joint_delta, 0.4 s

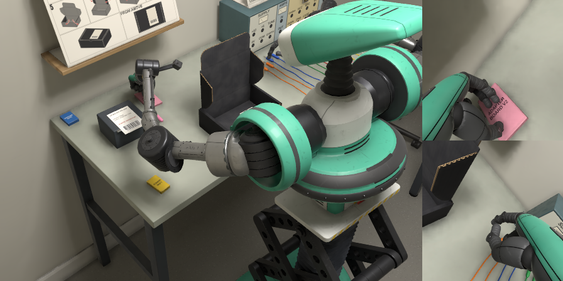R joints 37 77 -19 126 77 -70 16, 458 -263 982, 0 -1 -100, 91 42 -1, 0, tips 33 78 94, 29 109 121, 5 40 64, -10 37 59, -22 37 54. L joints 70 29 -55 69 49 -61 15, 690 164 874, 2 0 -100, -96 27 -2, 29, tips 13 -26 124, 24 -70 125, 6 -70 125, -10 -40 66, -21 -39 60. Torso joints 229. Base. Camera -471 744 1862, 59 -43 -68, -59 -81 0

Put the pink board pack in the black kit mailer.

R503497499498499497499500t500500500i500500500m500501500r500500500l500500501 L478480481574347417762506t507506501i500501500m500501500r499500500l501499500 B500500500
